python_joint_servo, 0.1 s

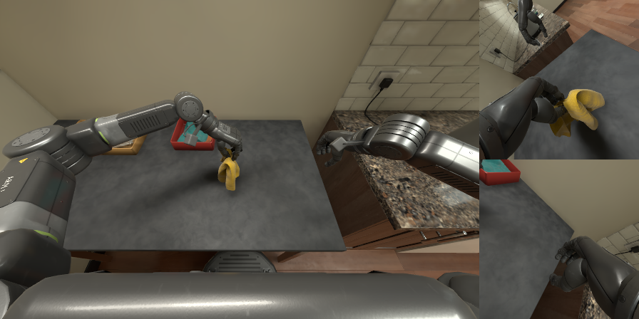R joints 53 76 -54 132 57 -69 48, 394 -283 173, 0 0 -100, 99 14 0, 34, tips 15 22 124, 21 71 125, 4 71 125, -12 71 121, -27 74 109. L joints 77 36 -81 99 98 -60 -32, 424 32 143, -1 0 -100, 0 100 0, 0, tips 18 -40 124, 25 -55 125, 5 -53 126, -12 -50 122, -27 -51 109. Torso joints 369. Base. Head 0 53. Camera 68 -1 593, 60 0 -80, 0 -100 0
right.servo_j([0.931, 1.334, -0.949, 2.298, 0.993, -1.202, 0.842])
right.gripper.move(0.034)
right.move_thumb(0.015, 0.022, 0.124)
right.move_index(0.021, 0.071, 0.125)
right.move_middle(0.004, 0.071, 0.125)
right.move_ring(-0.012, 0.071, 0.121)
right.move_little(-0.027, 0.074, 0.109)
left.servo_j([1.342, 0.621, -1.420, 1.732, 1.715, -1.046, -0.555])
left.gripper.move(0.000)
left.move_thumb(0.018, -0.040, 0.124)
left.move_index(0.025, -0.055, 0.125)
left.move_middle(0.005, -0.053, 0.126)
left.move_ring(-0.012, -0.050, 0.122)
left.move_little(-0.027, -0.051, 0.109)
torso.move(0.369)
base.move(0.000, 0.000, 0.000)
head.move(0.000, 0.918)

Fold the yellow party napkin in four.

right.move_middle(0.004, 0.072, 0.125)
right.move_little(-0.027, 0.074, 0.110)
left.servo_j([1.353, 0.633, -1.410, 1.737, 1.730, -1.063, -0.559])
left.move_thumb(0.020, -0.072, 0.107)
left.move_index(0.020, -0.038, 0.117)
left.move_middle(0.005, -0.042, 0.120)
left.move_ring(-0.012, -0.049, 0.121)
